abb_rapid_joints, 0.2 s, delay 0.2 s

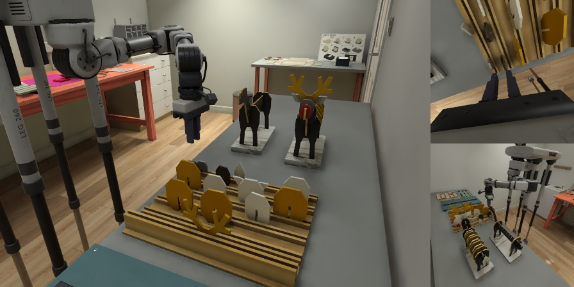R joints -76 95 91 134 87 86 -48, 579 55 158, 0 1 -100, -18 -98 0, 18. Torso joints 677. Base. Camera 955 -640 493, -37 83 -41, 92 40 -2
MoveAbsJ [-76.3,94.9,91.3,134.5,87.5,85.9,-47.5], vmax, fine, tool0;
g_MoveTo 18.4;
Set_torso [676.7];
Set_base [0.0,0.0,0.0];

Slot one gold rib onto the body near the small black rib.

MoveAbsJ [-67.2,94.2,93.4,134.2,89.4,84.7,-63.8], vmax, fine, tool0;
Set_torso [671.6];
Set_base [0.2,0.1,0.0];
